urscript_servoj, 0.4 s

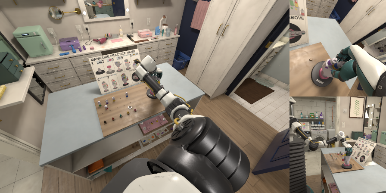R joints 24 42 82 3 -94 68, 449 -611 159, 0 -2 -100, 15 -99 2, 28, tips 15 25 124, 22 67 125, 4 67 125, -12 80 124, -27 78 111. Torso joints 375. Base. Head -48 46. Camera 55 -66 677, 45 -51 -73, -74 -67 1
servoj([0.4246, 0.7363, 1.4227, 0.0497, -1.6455, 1.1880])
rq_move(182)
set_thumb([0.015, 0.025, 0.124])
set_index([0.022, 0.067, 0.125])
set_middle([0.004, 0.067, 0.125])
set_ring([-0.012, 0.080, 0.124])
set_little([-0.027, 0.078, 0.111])
set_torso([0.375])
set_base([0.000, 0.000, 0.0000])
set_head([-0.8358, 0.7992])

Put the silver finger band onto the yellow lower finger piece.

servoj([0.4536, 0.7551, 1.4479, 0.0637, -1.6931, 1.1684])
rq_move(181)
set_thumb([0.014, 0.025, 0.124])
set_index([0.022, 0.069, 0.125])
set_middle([0.004, 0.068, 0.125])
set_ring([-0.012, 0.071, 0.122])
set_little([-0.027, 0.071, 0.109])
set_base([0.000, 0.000, 0.0001])
set_head([-0.8331, 0.7992])
